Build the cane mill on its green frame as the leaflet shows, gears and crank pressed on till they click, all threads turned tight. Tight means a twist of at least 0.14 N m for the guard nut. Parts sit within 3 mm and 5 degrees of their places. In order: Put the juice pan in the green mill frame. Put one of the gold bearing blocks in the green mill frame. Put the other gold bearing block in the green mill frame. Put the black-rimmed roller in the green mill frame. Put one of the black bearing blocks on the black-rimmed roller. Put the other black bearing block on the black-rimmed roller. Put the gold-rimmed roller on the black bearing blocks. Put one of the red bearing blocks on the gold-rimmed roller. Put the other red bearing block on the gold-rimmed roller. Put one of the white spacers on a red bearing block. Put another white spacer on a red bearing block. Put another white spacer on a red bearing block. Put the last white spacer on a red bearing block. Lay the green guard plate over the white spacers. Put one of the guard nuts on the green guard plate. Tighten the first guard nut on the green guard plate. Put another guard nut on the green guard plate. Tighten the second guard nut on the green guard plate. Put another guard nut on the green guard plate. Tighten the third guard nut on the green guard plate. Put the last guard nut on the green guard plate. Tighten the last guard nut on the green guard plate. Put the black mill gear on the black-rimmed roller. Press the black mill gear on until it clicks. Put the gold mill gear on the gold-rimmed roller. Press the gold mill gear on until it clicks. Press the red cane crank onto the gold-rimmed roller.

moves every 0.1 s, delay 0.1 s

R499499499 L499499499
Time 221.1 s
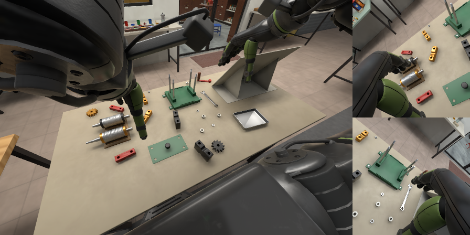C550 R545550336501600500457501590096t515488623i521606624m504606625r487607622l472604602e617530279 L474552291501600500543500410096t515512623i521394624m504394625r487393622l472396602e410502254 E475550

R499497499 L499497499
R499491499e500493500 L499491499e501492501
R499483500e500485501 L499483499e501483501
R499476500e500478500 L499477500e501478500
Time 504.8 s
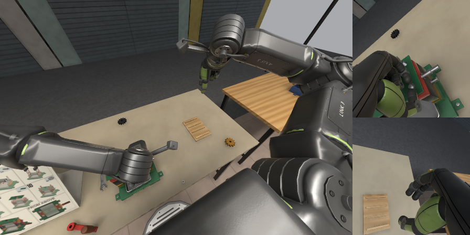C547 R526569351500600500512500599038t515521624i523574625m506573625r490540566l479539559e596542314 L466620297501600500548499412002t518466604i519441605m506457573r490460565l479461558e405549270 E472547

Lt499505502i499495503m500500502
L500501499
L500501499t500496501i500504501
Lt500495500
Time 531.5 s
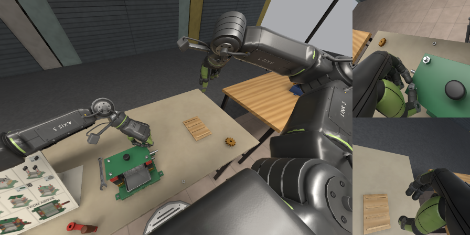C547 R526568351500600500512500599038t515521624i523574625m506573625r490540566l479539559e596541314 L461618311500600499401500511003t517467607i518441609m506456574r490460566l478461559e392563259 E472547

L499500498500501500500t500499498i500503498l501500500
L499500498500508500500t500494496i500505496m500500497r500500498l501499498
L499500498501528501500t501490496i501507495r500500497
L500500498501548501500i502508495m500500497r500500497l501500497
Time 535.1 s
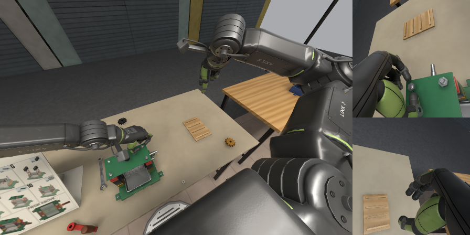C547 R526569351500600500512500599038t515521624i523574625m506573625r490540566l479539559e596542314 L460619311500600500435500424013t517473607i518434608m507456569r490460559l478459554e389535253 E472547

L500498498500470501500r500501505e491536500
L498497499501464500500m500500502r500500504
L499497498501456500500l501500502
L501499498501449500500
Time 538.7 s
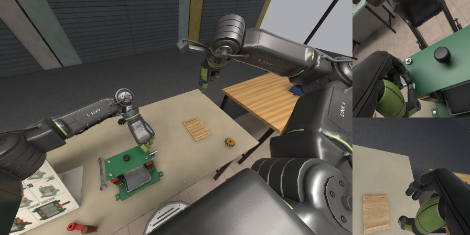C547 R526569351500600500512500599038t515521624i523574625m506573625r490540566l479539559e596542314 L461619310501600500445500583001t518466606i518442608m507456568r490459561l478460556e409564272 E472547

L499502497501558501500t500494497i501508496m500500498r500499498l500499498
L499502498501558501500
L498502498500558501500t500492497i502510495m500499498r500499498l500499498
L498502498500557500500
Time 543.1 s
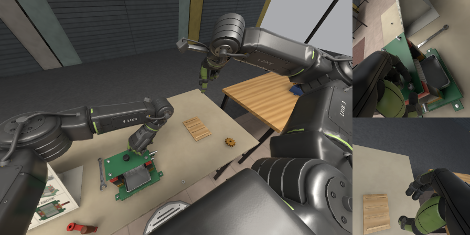C547 R526569351500600500512500599038t515521624i523574625m506573625r490540566l479539559e596541314 L460620308500600500578500563011t517472606i517435608m507457574r490460566l479461559e425556279 E472547

L500499500500444500500
L499498500501444500500t501495500i501505500
L499499499501444500500
L499499499500451500500t500496500i500505500e472504488
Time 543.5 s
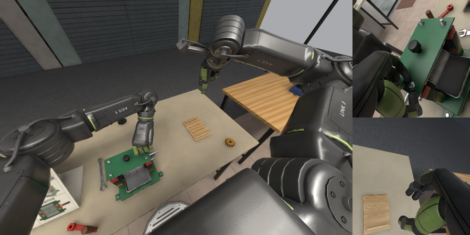C547 R526569351500600500512500599038t515521624i523574625m506573625r490540566l479539559e596541313 L461620309500600500504500600010t517471606i518436608m507457574r490460566l479461559e421562277 E472547

L499499499500471500500t500498500i501505500
L500499499500490500500i501505500
L500499499501497500500t500498500i500500499
Lt500499500i500501499
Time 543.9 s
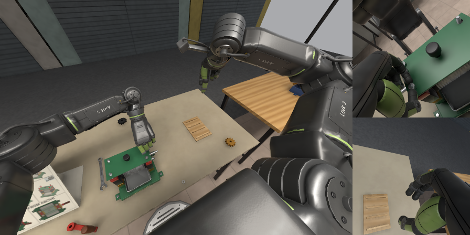C547 R526569351500600500512500599038t515521624i523574625m506573625r490540566l479539559e596541314 L461619309500600499457500590002t518467606i519442609m507457574r490460566l479461559e413563274 E472547

L499500499500501500500t500498498i500505497r500500499l500500499
L500500498500509500500t500495497i501509496m500500497r500500497l500500497
L500500498500529500500t501493496i502510495l501500497
L499500498500546500500m500500497r500500497
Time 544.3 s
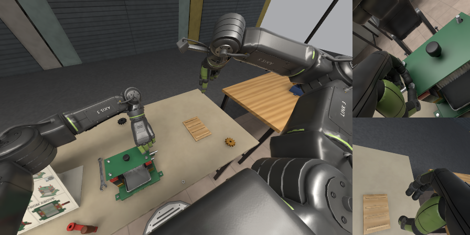C547 R526569351500600500512500599038t515521624i523574625m506573625r490540566l479539559e596541314 L461619309500600500461500592001t518466606i518442608m507457573r490460565l478461558e414563274 E472547

L499500498500552500500t501492496i502510495m500500497r500500497l501499498
L499500498500553500500m500500497l501499498
L498500498500553500500m500500497r500500497l500500498
L498500499500553500500t500492497m500500497r500499497l500500498
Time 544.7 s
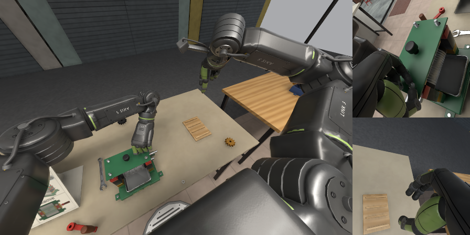C547 R526569351500600500512500599038t515521624i523574625m506573625r490540566l479539559e596541314 L461619309500600500534500594001t519466605i519442608m507457569r490460561l479460555e423560279 E472547

L498500499500554500500
L498500499500554500500m500500497r500499498l500499498e495493499
L498500500500554500500e487499497
L498500500501554500500e481500494
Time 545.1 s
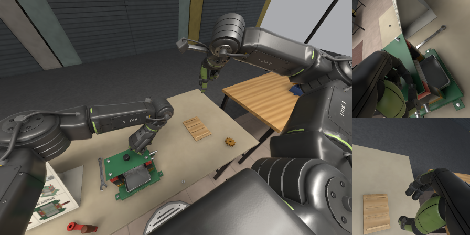C547 R526569351500600500512500599038t515521624i523574625m506573625r490540566l479539559e596541314 L460619309500600500591500541001t518466606i518442608m507457565r490459558l478459553e424555279 E472547

L499500500501554500500m500499499r500499498l500499499e477500492
L499499500500553500500e473497489
L499499501500553500500
L500499500500554499500
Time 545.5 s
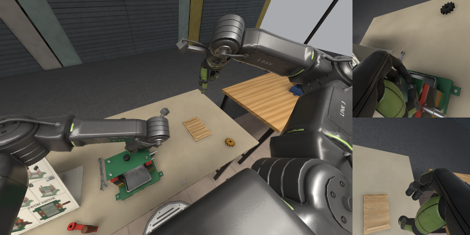C547 R526569351500600500512500599038t515521624i523574625m506573625r490540566l479539559e596541314 L460620309500600500593500463001t518466606i518442608m507456563r490458556l478458551e414555275 E472547

L500499500500553499500
L501499500500554500500
L501499499500553500500
L501499499500553499500
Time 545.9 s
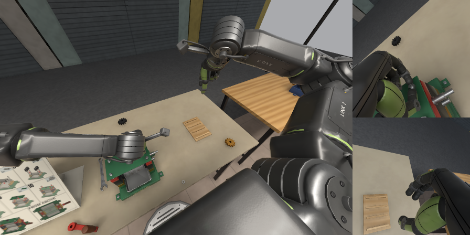C547 R526570351500600500512500599038t515521624i523574625m506573625r490540566l479539559e596542314 L459620310500600500537500407002t517466606i518443608m507456563r490458556l478458551e399548265 E472547

L502499498500551499500
L502499498500547500500t500494497i501508496r500499500
L501499498501529499500t500498499i500503499
L501499498501511499500t500501500i500499500r500501500
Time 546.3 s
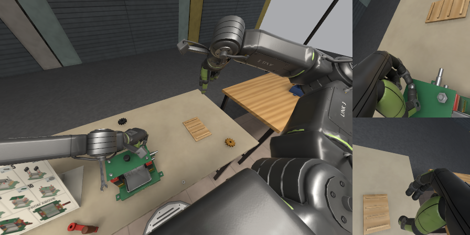C547 R527570351500600500512500599038t515521624i523574625m506573625r490540566l479539559e597542313 L460620310499600499463499407002t518466606i518442608m507456563r490458556l478458551e389542254 E472547

Lt500504501i500497500r500501500
L500499498t500506501i499495500
L499499498500500500500t500506500i499492499m500501505r500500503l501502502
L499499499t500502499i499494499m500501507r500501503l500501502
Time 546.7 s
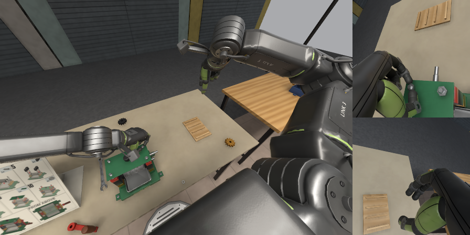C547 R526569351500600500512500599038t515521624i523574625m506573625r490540566l479539559e596542314 L460620310500600500453500411007t517470607i518439609m507456563r490458556l478458551e388541253 E472547

Li500497499m500501507r500501507l500502505
L500499499500497500500m499500506l500500504
L500499498499480500500r500500503l500500502
L499499498500462500500r500500502l501500502
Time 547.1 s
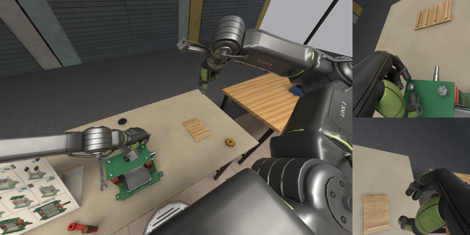C547 R526570351500600500512500599038t515521624i523574625m506573625r490540566l479539559e596542314 L460620310500600500455500411011t517472606i517434607m507457572r490460563l478460556e388542253 E472547

L499499499501452500500r500500502l500500502e518513522
L499498499501449500500
L500498499500449501500m500500501r500500502l500500501
L500499499500452501500t500498500i500503500l501501501
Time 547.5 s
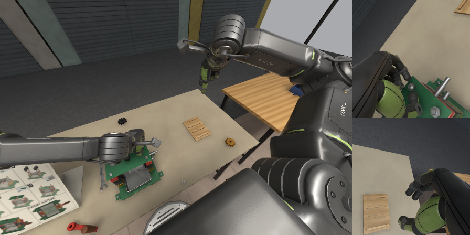C547 R526569351500600500512500599038t515521624i523574625m506573625r490540566l479539559e596541314 L459619310501600500519500402011t517472606i518434607m506457573r490460565l478460558e395547262 E472547

L500500498500469501500t501494498i501505498m500499500r500500499
L499500498500488501500t500498500i500502500m500499500r499500500
Lt501493498i501507498m500500499r500500499l500500499
Lt500502501i500499501m500500501r500500501l500500501
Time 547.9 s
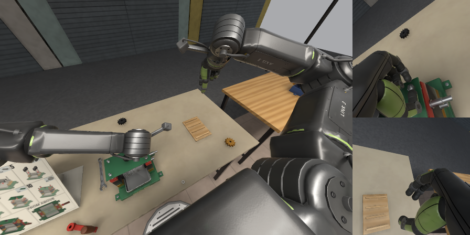C547 R526569351500600500512500599038t515521624i523574625m506573625r490540566l479539559e596541313 L459619309500600500561500421006t518468605i518437607m506456574r490460565l479461559e404550269 E472547

Ll500500501
L500501499t499504501i500503501
L500501499i500504501
Li500505500
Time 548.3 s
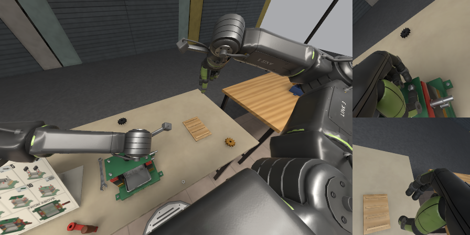C547 R526569351500600500512500599038t515521624i523574625m506573625r490540566l479539559e596541314 L459620309500600500561500421007t518470606i518438608m506457574r490460566l479461560e405550270 E472547

Li500505500
hold
Li500501500
Lt501494498i501505497m500500499r500500499l500500499
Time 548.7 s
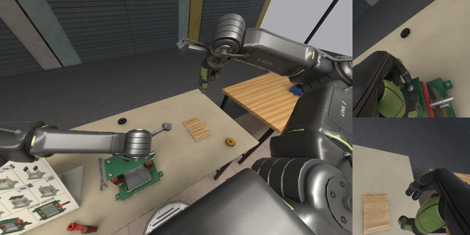C547 R526569351500600500512500599038t515521624i523574625m506573625r490540566l479539559e596541314 L459620310500600500561500421005t517471606i518443608m506457574r490460566l479461560e404550269 E472547

Lt502485493i503513491m500500497r500500497l501500497
Lt503477488i505520485m500500497
Lt503476486i505522483m500500497r500500497l501499497
Lt503475484i506525481m500500497r500500497l501500497
